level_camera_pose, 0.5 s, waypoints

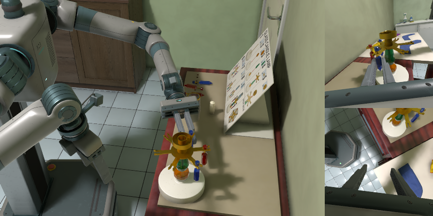R -191 743 664, 14 98 15, 69 1 -72, 75. L 70 839 869, 21 20 -96, -98 0 -21, 17. Camera 988, -1 63 78, 100 2 0
R452686416514598515569501428075 L517710467521520404402500479017

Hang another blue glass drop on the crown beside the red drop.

L519712467521521404402500479013
